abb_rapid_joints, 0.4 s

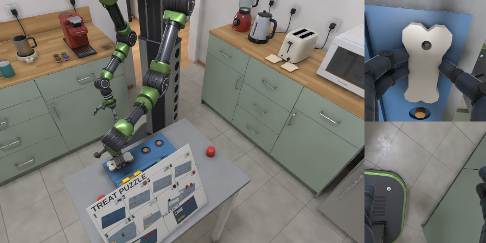R joints 1 -30 95 30 -62 55, 278 -205 721, 32 -22 -92, 21 -93 29, 126, tips 0 -75 146, 12 74 147, -12 74 147. L joints 2 35 54 35 -109 66, 629 186 913, -2 2 -100, -46 -89 -1, 34, tips 0 25 144, 12 -26 146, -12 -26 146. Torso joints 727. Base. Camera 1088 693 1826, -65 -27 -71, -43 90 4
T_ROB_R: MoveAbsJ [0.8,-30.0,95.1,29.6,-61.9,55.5], vmax, fine, tool0;
T_ROB_R: g_MoveTo 126.1;
T_ROB_R: Set_thumb [0.0,-74.9,145.6];
T_ROB_R: Set_index [11.5,73.7,146.7];
T_ROB_R: Set_middle [-11.5,73.7,146.7];
T_ROB_L: MoveAbsJ [2.2,34.8,54.0,34.7,-108.7,66.3], vmax, fine, tool0;
T_ROB_L: g_MoveTo 34.4;
T_ROB_L: Set_thumb [0.0,25.2,143.9];
T_ROB_L: Set_index [11.5,-26.4,145.8];
T_ROB_L: Set_middle [-11.5,-26.3,145.7];
Set_torso [727.1];
Set_base [0.0,0.0,0.0];

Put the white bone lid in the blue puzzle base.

T_ROB_R: MoveAbsJ [0.8,-29.8,95.0,29.6,-62.0,55.5], vmax, fine, tool0;
T_ROB_R: Set_thumb [0.0,-74.8,145.6];
T_ROB_R: Set_index [11.5,73.6,146.8];
T_ROB_R: Set_middle [-11.5,73.6,146.8];
T_ROB_L: MoveAbsJ [2.1,36.3,48.1,33.9,-105.7,64.3], vmax, fine, tool0;
T_ROB_L: g_MoveTo 19.3;
T_ROB_L: Set_thumb [0.0,9.3,139.0];
T_ROB_L: Set_index [11.5,-11.4,141.7];
T_ROB_L: Set_middle [-11.5,-12.0,141.7];
